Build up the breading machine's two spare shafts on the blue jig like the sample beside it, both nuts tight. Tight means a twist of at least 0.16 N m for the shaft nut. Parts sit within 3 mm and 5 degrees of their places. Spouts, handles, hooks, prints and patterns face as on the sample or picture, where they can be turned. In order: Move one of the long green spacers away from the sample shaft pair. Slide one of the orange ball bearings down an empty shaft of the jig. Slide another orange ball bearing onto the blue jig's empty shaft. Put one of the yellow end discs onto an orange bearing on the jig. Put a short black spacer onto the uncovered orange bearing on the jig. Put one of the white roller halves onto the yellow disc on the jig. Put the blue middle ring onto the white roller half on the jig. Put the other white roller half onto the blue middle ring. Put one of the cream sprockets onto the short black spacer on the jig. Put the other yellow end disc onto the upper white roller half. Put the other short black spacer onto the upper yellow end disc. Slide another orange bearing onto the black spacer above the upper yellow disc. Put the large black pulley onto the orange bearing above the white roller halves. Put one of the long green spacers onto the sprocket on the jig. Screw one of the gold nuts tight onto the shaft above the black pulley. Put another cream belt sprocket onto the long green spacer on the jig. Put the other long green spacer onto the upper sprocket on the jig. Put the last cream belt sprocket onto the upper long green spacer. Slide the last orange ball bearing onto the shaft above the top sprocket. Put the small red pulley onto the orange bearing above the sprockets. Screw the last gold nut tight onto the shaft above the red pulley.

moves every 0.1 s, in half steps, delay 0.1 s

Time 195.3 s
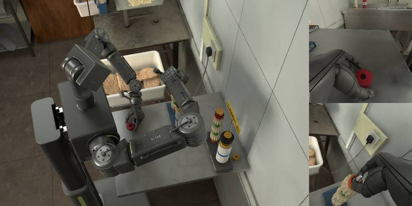C555 R511814499485598515565498576007t514526604i513554605m505537555r492535549l482534545e521760401 L453871477452578460437500577034t513493604i513429606m506464562r492466555l482467550e416796554

R499520497t502528487r500500499l500500499
Rr500500498
Rt502527487m500500499
Rt502526488i505474488l500501499
Rt502525489i505475489
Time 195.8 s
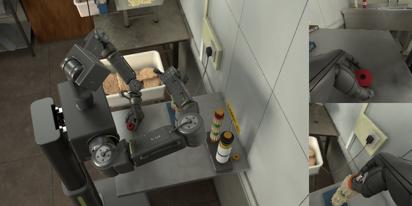C555 R511814499485598515565498576007t514526604i513554605m505538553r492536547l482534543e521760401 L453871477452578460437500577034t513493604i513429606m506464562r492466555l482467550e416796554

Ri505476489r499501500
Rt502524489
Rt501524490i504477490 Lt500497500i500502500
R499514497t500515494i503485494m500500502r500500501l500500501 Lt500492500i500507500
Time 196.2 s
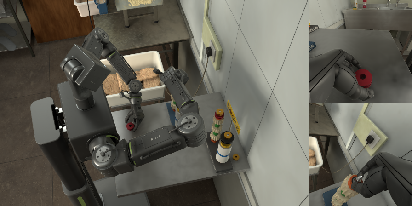C555 R511814499485598515565498576007t514526604i513554605m505538553r491536547l482535543e521760401 L453871477452578460437500577033t513492604i513429606m506464562r492466555l482467550e416796554

R499506497t499499500i501501500m500499506r500499502l501498504 L501502498t500488500i500511500
R496500498t498486501i498512501m500500507r500498507l501497505 L500502500t500496500i500505500
R496496498t497484501i498515501m500500505r500499504l501498505 Lt500495499i500505499m500500499
R496492498t497482501i498517501m500500504 Lt500490498i501510498m500500497r500500498l500500498
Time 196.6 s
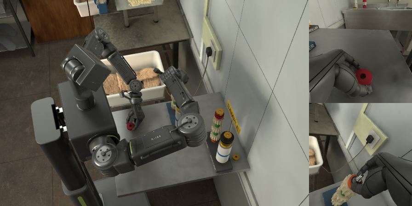C555 R511814499485598514565499576020t513517604i513563605m505537560r491534552l482533548e521760401 L453871477452578460437500577023t513485604i513436606m506464562r492466555l482467550e416796554

R498486495t499491500i500506500r500500502l500500502 L497496497t500485497i501514497l501500498
R503476486t500499500i500500499e500484489 L500482496m500500497r500500497
R512464475501498498500i500498500l500500501e502476475 L503464499500498500500t501485497i502515497m500500497l501499498
R524454452502496496500r500500501e505470450 L516440502500494500500t501487498i501513498r500500498
